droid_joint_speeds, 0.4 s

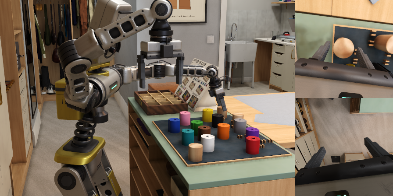R joints 162 50 -139 72 -56 116 -116, 378 -413 391, 0 0 -100, 81 59 0, 110. L joints 89 57 -90 56 -95 71 16, 581 501 72, 31 8 -95, 28 -96 1, 74. Torso joints 425. Base. Camera 532 -1431 602, -18 95 -24, 98 19 -1

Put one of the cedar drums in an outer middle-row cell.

[0.00, 0.00, 0.00, 0.00, 0.00, 0.00, 0.00, 0.00, 0.00, 0.00, 0.00, 0.00, 0.00, 0.00, 0.00, 0.60, 0.000, 0.000, 0.000, 0.000]
